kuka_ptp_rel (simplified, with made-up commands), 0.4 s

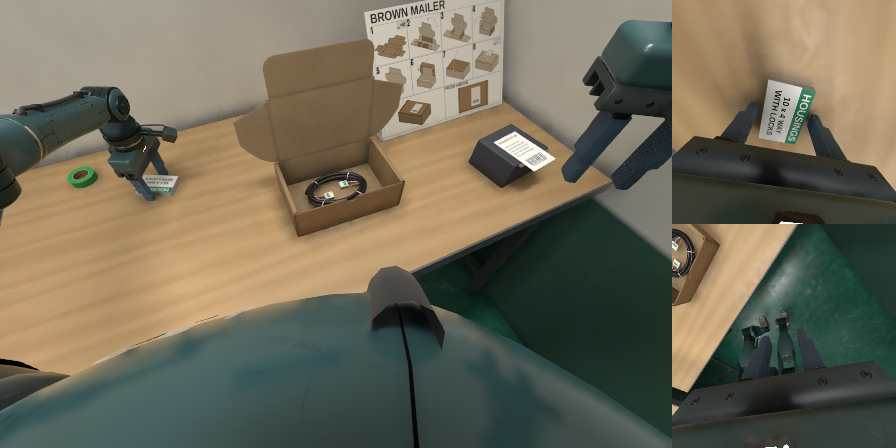R joints 116 55 -93 120 113 -99 70, 359 -208 341, -1 -1 -100, -5 -100 1, 36. L joints 68 47 -87 37 90 -70 -94, 535 517 17, 0 3 -100, -99 -11 0, 70. Torso joints 437. Base. Head 9 54. Camera 101 12 555, 58 9 -81, 16 -99 0

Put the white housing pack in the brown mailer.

L: GRIP(64.0)
